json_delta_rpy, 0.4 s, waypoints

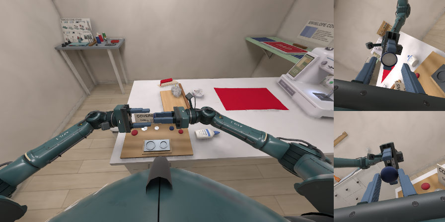R 416 22 208, -1 100 1, 94 1 -35, 37. L 417 62 207, 0 -100 0, -33 0 -94, 54. Base. Camera 110 -4 557, 70 -3 -71, -5 -100 0

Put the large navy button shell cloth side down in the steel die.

{"right": {"grip": 0.30}, "left": {"position": {"x": -1.4, "y": -16.5, "z": 1.3}}, "base": {"forward": -0.2, "left": 0.3, "turn_left": 0.0}}
